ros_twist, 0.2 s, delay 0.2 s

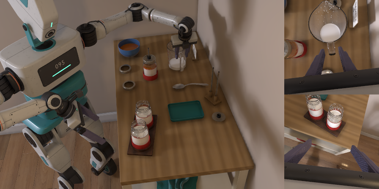R 386 -50 180, 29 45 -84, 84 -54 0, 128. L 336 628 138, -26 23 -94, 63 77 1, 44. Base. Camera 1151 -548 1163, -52 53 -67, 76 64 -8

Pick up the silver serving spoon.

right_twist: {linear: {x: 0.000, y: 0.000, z: 0.000}, angular: {x: 0.00, y: 0.00, z: 0.00}}
right_gripper: {position: 0.128}
left_twist: {linear: {x: 0.059, y: -0.020, z: -0.013}, angular: {x: -0.12, y: -0.15, z: 0.62}}
left_gripper: {position: 0.044}
cmd_vel: {linear: {x: 0.000, y: 0.000}, angular: {z: 0.00}}
